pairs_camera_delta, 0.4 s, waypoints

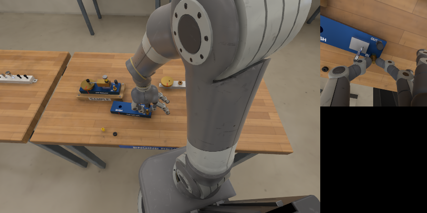R -63 15 765, 0 54 84, 98 -16 9, 8, tips 0 -17 175, 30 107 171, 0 15 177, -30 96 176. Base. Camera 720, 0 -53 -85

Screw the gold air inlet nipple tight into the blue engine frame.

position x=+0 y=+5 z=+10 rotation rx=+0.1 ry=-12.9 rz=-19.5 grip=+15 thumb thumb_x=+0 thumb_y=-8 thumb_z=+1 index index_x=+0 index_y=+10 index_z=-7 middle middle_x=+0 middle_y=+8 middle_z=+1 ring ring_x=+0 ring_y=+20 ring_z=-11
